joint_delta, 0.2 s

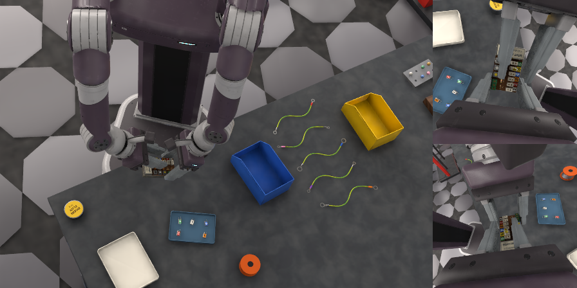R joints -15 61 15 89 70 48 22, 402 64 129, -25 66 -71, 94 34 -1, 30. L joints 1 18 82 65 82 29 30, 403 92 97, 17 -47 -87, -94 -34 0, 54. Torso joints 832. Camera 1086 168 1526, -48 2 -88, -18 98 12

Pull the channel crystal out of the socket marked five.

R501501499499498501502470 L501499500500500501499490
